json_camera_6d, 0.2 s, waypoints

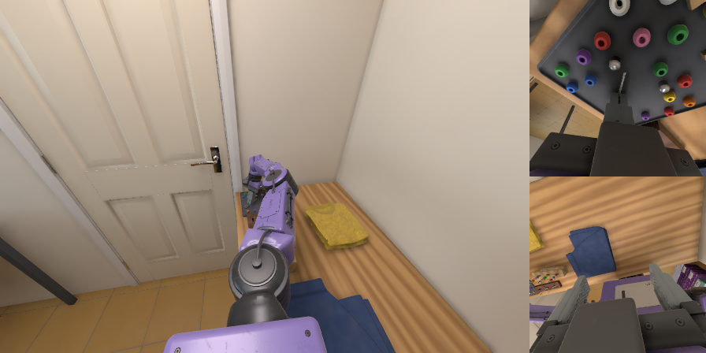R 299 123 66, 0 84 55, 10 54 -83, 94. L -74 131 926, -19 93 32, 79 33 -52, 1. Base. Head 84 33. Camera 635, 0 -84 -55
{"right": {"position": [0.299, 0.123, 0.066], "rotation": [0.995, -0.056, 0.088, 0.105, 0.543, -0.833], "gripper": 0.094}, "left": {"position": [-0.074, 0.131, 0.926], "rotation": [0.588, -0.151, 0.795, 0.787, 0.334, -0.519], "gripper": 0.001}, "base": [0.000, 0.000, 0.000], "head": [1.466, 0.577]}

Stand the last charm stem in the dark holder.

{"right": {"position": [0.299, 0.122, 0.067], "rotation": [0.994, -0.056, 0.089, 0.105, 0.543, -0.833], "gripper": 0.094}, "left": {"position": [-0.074, 0.112, 0.910], "rotation": [0.619, -0.175, 0.766, 0.765, 0.355, -0.537], "gripper": 0.000}, "base": [0.000, 0.000, 0.000], "head": [1.465, 0.577]}
